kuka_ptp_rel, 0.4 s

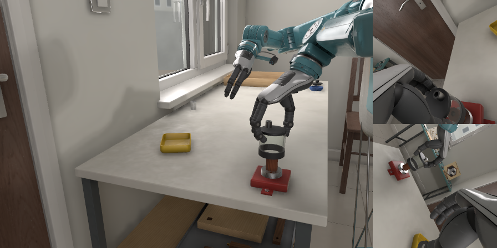R joints 68 56 -62 118 70 -45 -23, 524 -139 154, 41 10 -91, 25 94 21, 44, tips 15 17 124, 21 77 125, 4 77 125. L joints 95 33 -97 126 46 -100 112, 475 126 121, 1 -1 -100, -93 -36 -1, 49, tips 14 -14 124, 21 -79 125, 4 -78 126. Torso joints 229. Base. Camera 659 758 350, 1 -95 -30, -100 1 -4

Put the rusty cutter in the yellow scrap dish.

R: PTP_REL {A1 1.04, A2 -12.07, A3 -3.89, A4 -2.67, A5 -2.40, A6 -2.06, A7 -2.35}
R: GRIP(44.3)
L: PTP_REL {A1 4.89, A2 5.08, A3 -3.12, A4 -3.17, A5 -5.40, A6 20.06, A7 -25.14}
L: GRIP(34.0)
